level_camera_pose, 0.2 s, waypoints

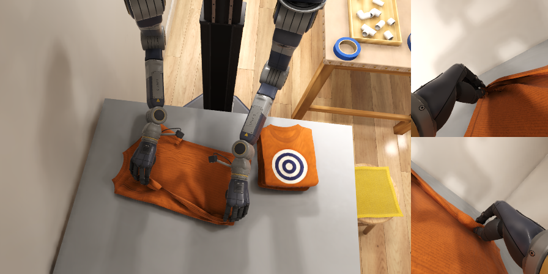R -232 1075 281, -18 74 -64, -13 -67 -73, 0, tips 15 37 124, 22 52 126, 9 53 126, -12 47 122, -28 49 109. L 62 1077 150, -19 74 -64, 3 66 75, 0, tips 15 -40 124, 22 -53 126, 3 -48 125, -12 -47 122, -28 -49 109. Base. Camera 1890, -1 92 39, 100 1 0
R442769320482574436487433427000t500500500i500500500m500500500r500500500l500500500 L516769288481574436503566575000t500500500i500500500m500500500r500500500l500500500 B500500500

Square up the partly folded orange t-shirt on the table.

R442769321t507544473i497473485m496486491l501500500 Lt507458474i496530485m503513493
